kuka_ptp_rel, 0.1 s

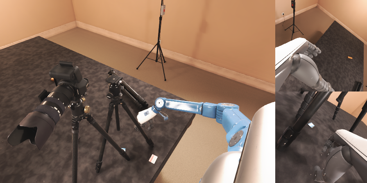R joints 17 59 -33 76 100 -49 -64, 654 -528 838, 1 4 -100, 65 76 4, 34, tips 22 26 168, 23 102 159, 9 62 106, -14 57 94, -30 56 85. L joints 101 46 -51 88 -101 92 -73, 812 248 1698, 31 -77 -56, -72 -57 39, 136, tips 21 15 175, 30 -148 177, 6 -149 178, -18 -150 173, -40 -147 146. Torso joints 571. Camera 202 214 1980, 43 -62 -65, -81 -58 1

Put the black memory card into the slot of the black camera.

R: PTP_REL {A1 -0.57, A2 0.79, A3 -0.84, A4 2.16, A5 -2.91, A6 2.65, A7 5.84}
R: GRIP(31.7)
R: SET_thumb({thumb_x -0.2, thumb_y 0.9, thumb_z -1.4})
R: SET_index({index_x 0.3, index_y -1.6, index_z -1.4})
